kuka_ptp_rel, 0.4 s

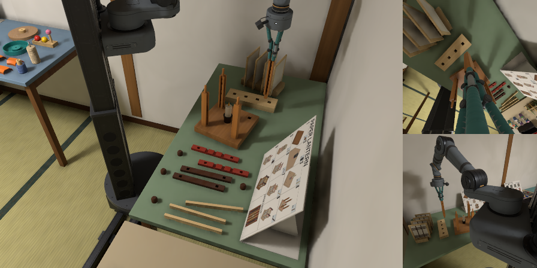R joints 2 16 48 82 -15 58 -86, 638 -137 305, 2 0 -100, 80 -60 1, 8. Torso joints 916. Base. Camera 46 -1245 999, 18 70 -69, 97 -24 0

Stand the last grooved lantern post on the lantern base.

PTP_REL {A1 1.99, A2 7.88, A3 -7.44, A4 18.54, A5 3.63, A6 -13.25, A7 -0.30}
GRIP(0.4)
